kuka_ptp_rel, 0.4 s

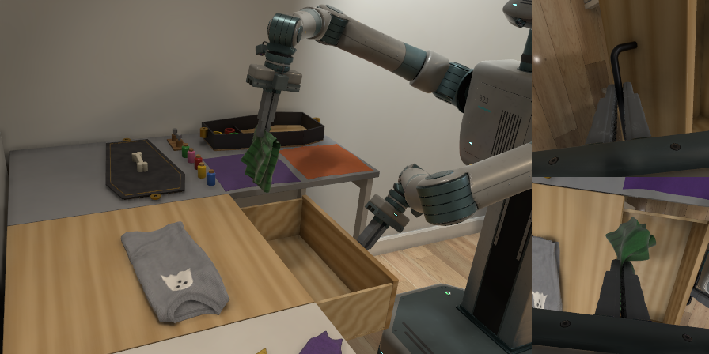R joints 114 30 -104 80 -77 85 -42, 726 -194 985, 17 0 -99, -99 -1 -17, 3. L joints 79 3 -117 123 -144 97 39, 490 -41 661, 61 1 -79, 79 2 61, 10. Torso joints 554. Base. Camera 1217 924 1423, -38 -83 -42, -92 39 6

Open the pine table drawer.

R: GRIP(0.0)
L: PTP_REL {A1 -0.58, A2 -0.62, A3 -0.13, A4 1.12, A5 -0.11, A6 1.56, A7 1.16}
L: GRIP(0.0)
